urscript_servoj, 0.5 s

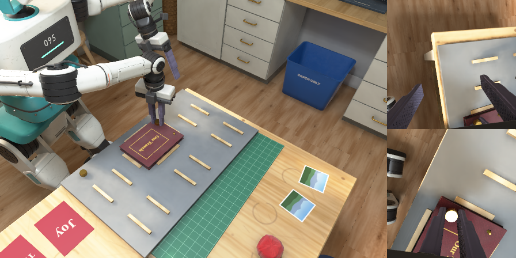R joints 100 -8 -109 70 -73 74 159, 452 93 56, 1 0 -100, 100 8 1, 21. L joints 81 67 -70 135 -104 93 -38, 405 260 142, 34 2 -94, 91 -24 33, 104. Torso joints 300. Base. Camera 869 -610 880, -25 64 -73, 92 39 3
servoj([1.7425, -0.1340, -1.9107, 1.2236, -1.2813, 1.2909, 2.7829]) # right
rq_move(214) # right
servoj([1.4077, 1.1770, -1.2281, 2.3548, -1.8075, 1.6258, -0.6696]) # left
rq_move(48) # left
set_torso([0.300])
set_base([0.000, 0.000, 0.0000])

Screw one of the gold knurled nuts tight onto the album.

servoj([1.7418, -0.1371, -1.9172, 1.2155, -1.2691, 1.2887, 2.8788]) # right
rq_move(188) # right
